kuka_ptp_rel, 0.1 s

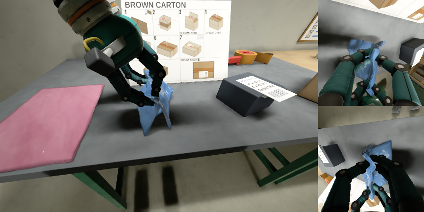R joints 104 18 -93 87 93 -98 -2, 395 -19 90, 1 -47 -88, -2 88 -47, 0, tips 0 -8 142, 12 5 145, -12 6 146. L joints 72 36 -56 88 83 -72 152, 494 -14 88, 1 -46 -89, 3 -89 46, 1, tips 0 14 145, 12 -4 147, -12 -4 146. Torso joints 474. Base. Head -7 40. Camera 192 -11 235, 76 -9 -65, -12 -99 0

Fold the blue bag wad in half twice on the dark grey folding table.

R: PTP_REL {A1 -0.81, A2 2.21, A3 0.70, A4 2.37, A5 -0.76, A6 1.98, A7 0.21}
L: PTP_REL {A1 1.49, A2 -1.14, A3 -1.41, A4 -0.97, A5 -1.15, A6 -1.42, A7 1.15}
L: GRIP(0.0)
